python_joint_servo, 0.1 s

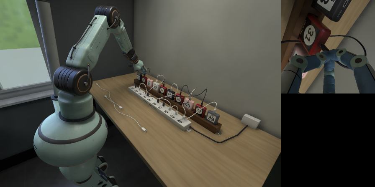R joints -32 38 96 -73 22 96, 606 289 143, 63 2 -77, 77 -1 63, 0, tips 0 -3 145, 7 5 147, -7 7 148. Torso joints 315. Base. Camera -100 -619 556, 53 71 -48, 81 -58 3
arm.servo_j([-0.560, 0.660, 1.671, -1.268, 0.379, 1.674])
arm.gripper.move(0.000)
arm.move_thumb(0.000, -0.003, 0.145)
arm.move_index(0.007, 0.005, 0.147)
arm.move_middle(-0.007, 0.007, 0.148)
torso.move(0.315)
base.move(0.000, 0.000, 0.000)

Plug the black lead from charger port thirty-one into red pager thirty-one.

arm.servo_j([-0.558, 0.678, 1.666, -1.279, 0.374, 1.686])
arm.move_thumb(0.000, 0.000, 0.144)
arm.move_index(-0.001, 0.000, 0.142)
arm.move_middle(0.003, -0.002, 0.142)
